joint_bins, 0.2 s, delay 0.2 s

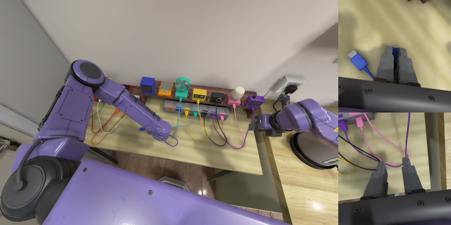R joints 123 75 54 130 57 83 24, 450 -272 185, 29 4 -96, 12 -99 0, 28. L joints 96 26 41 118 13 108 123, 430 233 18, 45 56 -69, 78 -63 0, 11. Torso joints 826. Base. Head 16 57. Camera 117 19 679, 52 15 -84, 28 -96 0

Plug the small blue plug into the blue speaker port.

128 128 128 128 128 128 128 76 142 136 123 144 123 123 120 0 128 128 128 128 128 128
